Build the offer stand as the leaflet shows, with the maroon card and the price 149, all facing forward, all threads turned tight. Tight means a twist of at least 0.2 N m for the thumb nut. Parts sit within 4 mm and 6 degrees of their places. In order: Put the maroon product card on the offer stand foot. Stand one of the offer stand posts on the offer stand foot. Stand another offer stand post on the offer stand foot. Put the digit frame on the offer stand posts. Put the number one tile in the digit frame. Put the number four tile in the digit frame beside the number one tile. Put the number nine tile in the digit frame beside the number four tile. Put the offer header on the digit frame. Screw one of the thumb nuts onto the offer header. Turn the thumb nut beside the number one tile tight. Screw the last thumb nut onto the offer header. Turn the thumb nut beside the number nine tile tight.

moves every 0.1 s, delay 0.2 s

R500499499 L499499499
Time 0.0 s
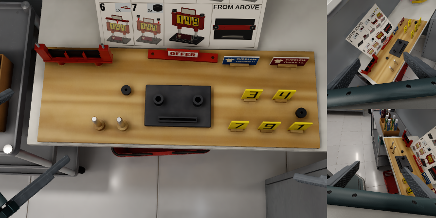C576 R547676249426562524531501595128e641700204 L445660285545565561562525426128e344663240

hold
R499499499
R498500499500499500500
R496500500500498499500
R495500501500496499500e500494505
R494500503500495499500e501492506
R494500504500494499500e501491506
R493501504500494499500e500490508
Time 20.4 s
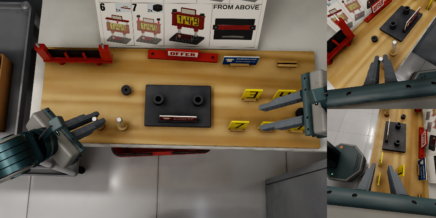C576 R557731303443582499503503600036e648657239 L454743307547577544569500427012e348693236

R549505496499500498500
R531503497499500499500
R516501498
hold
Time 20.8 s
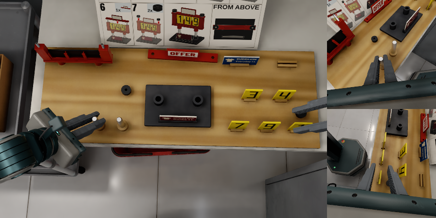C576 R574733302444583498503504600036e652656231 L454743307547577544569500427012e348693236

hold
hold
L500488499
R500499499 L501477498
L505469494499500501500
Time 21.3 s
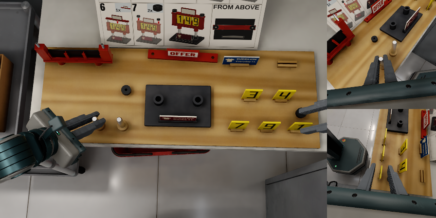C576 R575733302444583498503505600036e652656231 L454743307547577544569500427012e348693236

L512468488e505493518
L524468482499500501500e515501526
L537469477498500502500e526509536
L549471480e542517547
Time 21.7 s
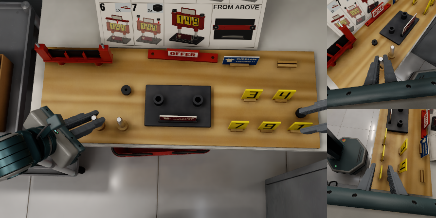C576 R575733302444583498503505600036e652656231 L457734305546577544569500427012e350691241

L557475488e554520554
L561480501
L562485512
L561491522
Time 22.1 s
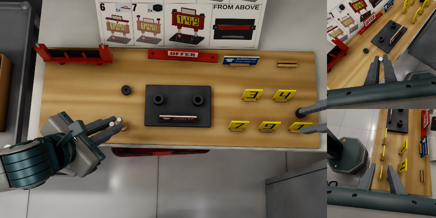C576 R575733302444583498503505600036e652656231 L470726300545578543569500427012e360695252

L560495529
L559500532
L558504533501500499500
L557510533502500498500
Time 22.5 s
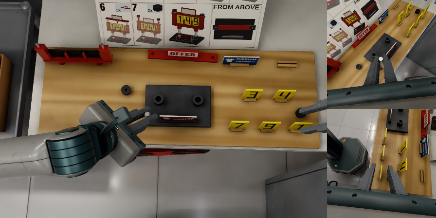C576 R576733302444583498503505600036e652656231 L492723307545579542569500427012e386701271

L554514531e550508517
L545519524502500498500
L533520517502500498500
L519516509
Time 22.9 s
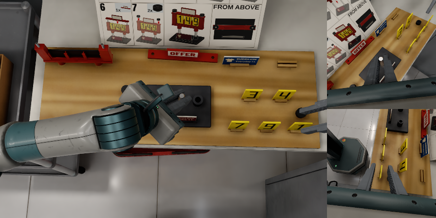C576 R576733302444583498503505600036e652656231 L509726317545578542569499427012e399703276

hold
hold
L500500499
hold
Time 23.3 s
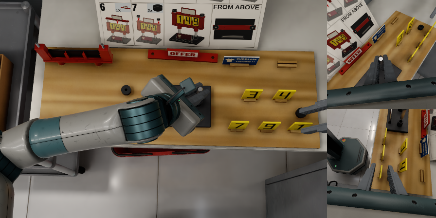C576 R576733302444583498503505600036e652656231 L517731321547577544569500427012e407706277

hold
L499503499501500500500
L498507499
L498509499501500499500
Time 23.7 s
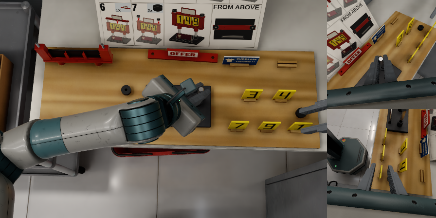C576 R576733302444583498503505600036e652656231 L518731321547577544569500427012e407706277

L498509499
L499509499
L499510499
L499512499
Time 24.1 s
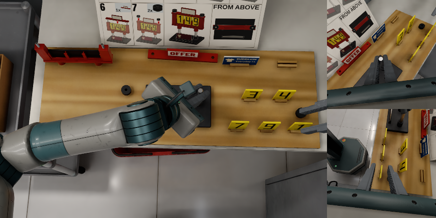C576 R576733302444583498503505600036e652656231 L517735321547576544569500427012e406708275

L500514500
L500510499
L500507499
hold
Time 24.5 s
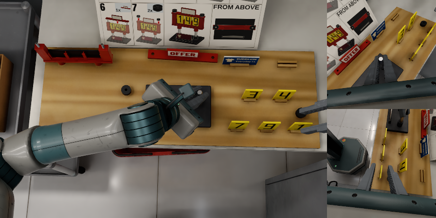C576 R576733302444583498503505600036e652656231 L517739321547576544569500427012e406710273

hold
hold
L499501500500500500520
L499500500
hold
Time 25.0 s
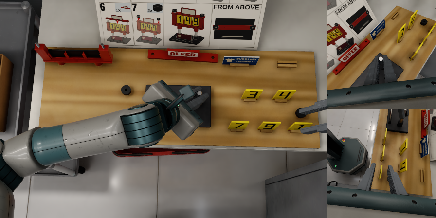C576 R576733302444583498503505600036e652656231 L517740321547576544569500427012e406711273

L499498499
hold
hold
hold
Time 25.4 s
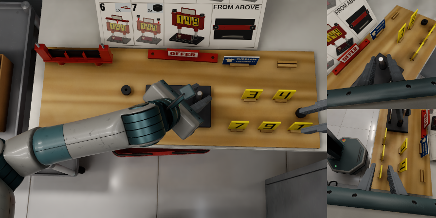C576 R576734302444583498503505600036e652656231 L518740322547576544569500427032e406711273

hold
hold
hold
L498499499
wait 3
L499486498501500500508
L498474498
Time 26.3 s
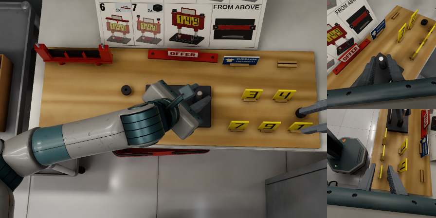C576 R576733302444583498503505600036e652656231 L517740322547576544569500427032e406711273

L496465498
L491465496
L478470493
L463475488499500500500
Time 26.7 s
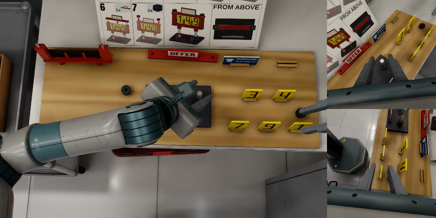C576 R576733302444583498503505600036e652656231 L517732321547576545569501427040e406708275

L449484484e452487488
L439492481e441488479
L435500479
L433507478
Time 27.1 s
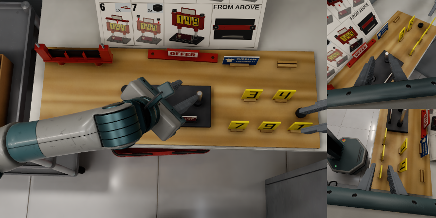C576 R576733302444583498503505600036e652656231 L505725318547576545569500427040e397704275

L434513477
L436516478
L443515480
L453512484
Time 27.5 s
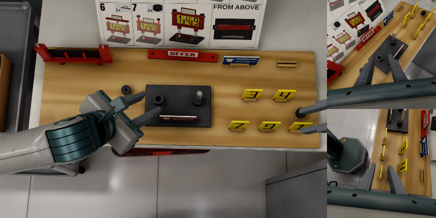C576 R576733302444583498503505600036e652656231 L482728311547576544569500427040e371701260

L469508490
hold
hold
L498500498
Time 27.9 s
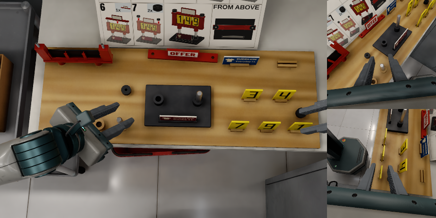C576 R575733302444583498503505600036e652656231 L470732307547576544569500427040e360698249

hold
hold
L499510498e500501499
L499520499
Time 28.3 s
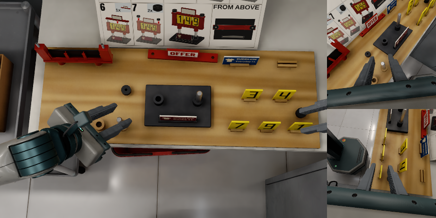C576 R576733302444583498503505600036e652656231 L469732307547576544569500427040e359698249

L500526499
L499525499
L500520499
L499516498
